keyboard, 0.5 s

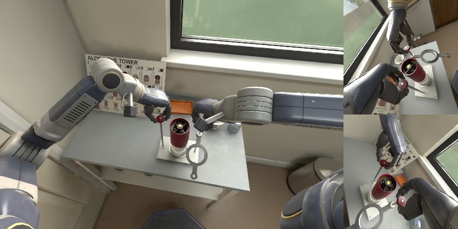R 101 440 298, -1 100 -1, -43 0 90, 18, tips 4 31 122, 24 58 123, 7 69 126, -9 40 58, -21 40 53. L -46 440 333, 0 100 1, -94 0 -35, 18, tips 22 -31 123, 25 -69 126, 5 -61 124, -9 -40 58, -21 -40 53. Base. Head -5 52. Camera 683, 0 79 62, 100 0 0

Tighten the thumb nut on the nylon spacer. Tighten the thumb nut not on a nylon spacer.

R> r1 w2 e26 x18 thumb 4 -13 7 index 0 6 2 middle 1 4 3 ring -1 2 -2 little -1 2 -2 L> w1 e26 x18 thumb -1 9 5 index 1 0 -1 middle 0 -5 2 ring -1 -2 -2 little 0 -1 -1
